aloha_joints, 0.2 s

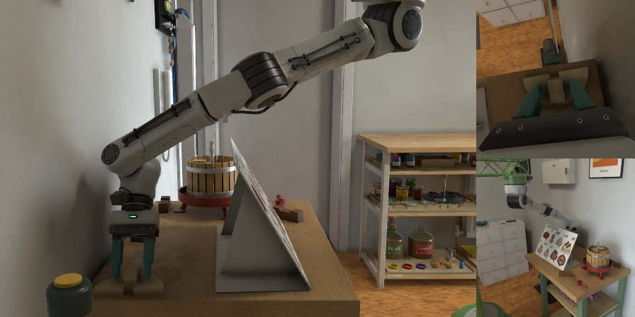R joints -33 74 118 41 -68 -69 66, 906 215 36, -1 50 -86, 100 1 0, 53. Torso joints 479. Base. Camera 671 1057 410, 2 -99 -17, -100 -1 -1
[-0.572, 1.287, 2.055, 0.709, -1.190, -1.203, 1.154, 0.57, 0.479, 0.000, 0.000, 0.000]

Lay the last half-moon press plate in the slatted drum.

[-0.571, 1.285, 2.054, 0.705, -1.190, -1.201, 1.156, 0.14, 0.479, 0.000, 0.000, 0.000]
